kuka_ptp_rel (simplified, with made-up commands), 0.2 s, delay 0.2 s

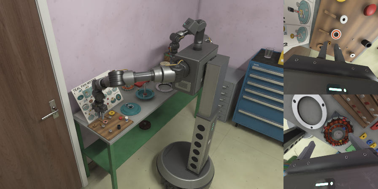R joints 111 54 -123 125 -70 2 -69, 419 -360 185, 0 0 -100, 73 -68 0, 110. L joints 95 53 -130 73 -56 13 -148, 524 539 70, 0 0 -100, -99 -15 0, 23. Torso joints 797. Base. Camera -494 1378 1121, 50 -67 -55, -80 -60 0

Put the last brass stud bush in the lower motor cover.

R: PTP_REL {A1 0.08, A2 -0.01, A3 0.03, A4 0.26, A5 -0.05, A6 -0.06, A7 0.26}
L: PTP_REL {A1 -0.71, A2 -0.10, A3 -0.04, A4 -0.64, A5 0.65, A6 0.16, A7 -0.24}
